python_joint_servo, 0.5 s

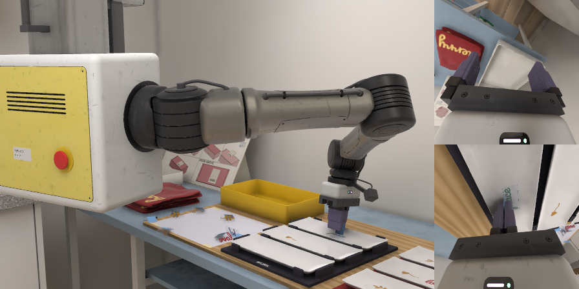R joints 97 53 -123 93 101 -68 -37, 506 -353 46, -15 5 -99, -94 30 16, 0. L joints 76 82 -66 115 93 -101 34, 407 449 236, 0 0 -100, 0 100 0, 94. Torso joints 376. Base. Camera -752 -802 475, 83 53 -17, 53 -85 -1
right.servo_j([1.688, 0.924, -2.144, 1.629, 1.768, -1.181, -0.648])
right.gripper.move(0.000)
left.servo_j([1.335, 1.423, -1.147, 2.013, 1.622, -1.758, 0.588])
left.gripper.move(0.094)
torso.move(0.376)
base.move(0.000, 0.000, 0.000)

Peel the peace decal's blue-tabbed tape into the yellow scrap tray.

right.servo_j([1.694, 0.928, -2.145, 1.641, 1.750, -1.172, -0.624])
